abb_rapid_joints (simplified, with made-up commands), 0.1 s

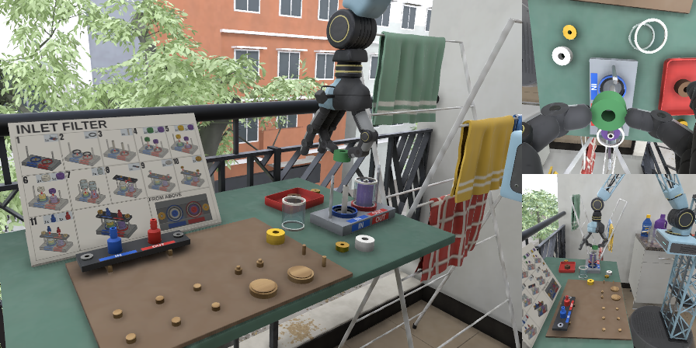R joints -9 30 0 119 0 32 0, 616 83 190, 0 0 -100, 99 14 0, 35, tips 0 -31 158, 30 98 175, 0 27 159, -30 96 176. Torso joints 586. Base. Camera -64 698 386, 83 -48 -27, -50 -87 2
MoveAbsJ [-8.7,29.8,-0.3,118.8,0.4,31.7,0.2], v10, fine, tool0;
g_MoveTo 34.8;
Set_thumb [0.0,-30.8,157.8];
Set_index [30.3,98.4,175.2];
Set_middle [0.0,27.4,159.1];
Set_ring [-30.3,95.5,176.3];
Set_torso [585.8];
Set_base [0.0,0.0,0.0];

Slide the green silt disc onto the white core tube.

MoveAbsJ [-6.2,30.9,-0.5,117.6,0.1,31.8,-2.2], v200, fine, tool0;
g_MoveTo 20.3;
Set_thumb [0.0,-22.2,154.4];
Set_index [30.3,98.3,175.3];
Set_middle [0.0,15.8,154.7];
Set_ring [-30.3,96.2,175.6];
